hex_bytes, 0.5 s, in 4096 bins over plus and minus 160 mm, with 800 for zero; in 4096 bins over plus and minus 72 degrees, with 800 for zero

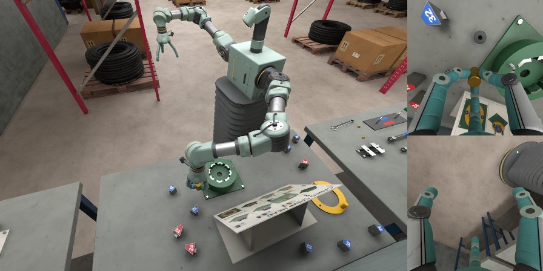R -270 548 1305, 0 100 0, 42 0 -91, 142, tips 0 -82 147, 71 41 147, -71 41 147. L -26 761 405, 0 100 0, 19 0 98, 17, tips 0 15 145, 15 -9 146, -15 -9 146. Base. Camera 1702, 0 73 69, 100 0 0

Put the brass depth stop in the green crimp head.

8057FF7FF800800800000800800800800800800800800800507C468267FA80E9CDCB5800800800800800800800800800800800800
